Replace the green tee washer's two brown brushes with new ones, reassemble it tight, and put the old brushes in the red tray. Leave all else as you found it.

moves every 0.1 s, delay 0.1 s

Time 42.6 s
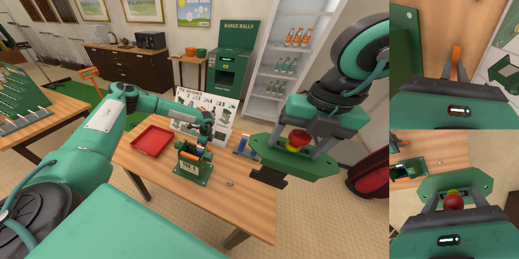C542 R560566301500600500590500456080e636517249 L516656380500600499544501590015e434561360 E526542

hold
hold
hold
L499500499500500500517
hold
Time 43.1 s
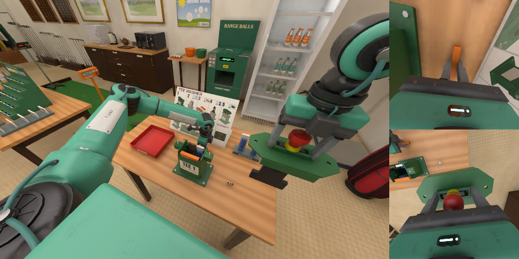C542 R560566301500600500590500456080e636517249 L516658380500600500544500590015e435562360 E526542

hold
hold
L500491499
L500477499
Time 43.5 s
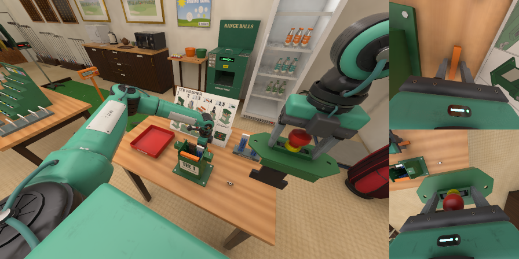C542 R560566301500600500590500456080e636517249 L516658380500600500544501590032e435562360 E526542

L500462499
L500452499
L500448499
L500447499e494473497
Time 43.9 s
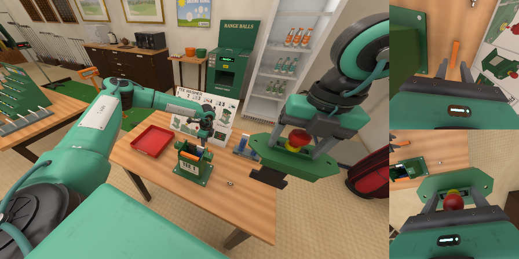C542 R560566301500600500590500456080e636517249 L516642380500600500544500590032e432556360 E526542

L498447496
L496447491
L492453483
L487460472
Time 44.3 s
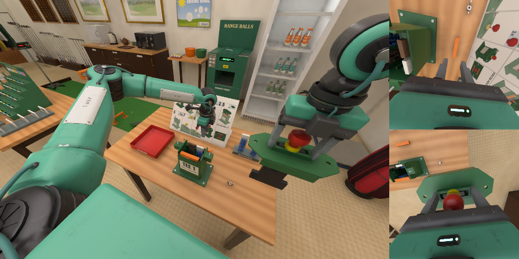C542 R560566301500600500590500456080e636517249 L515621378500600500544500590032e427545358 E526542

L482471462
L479482456e477489491
L479493457e480493492
L483499464
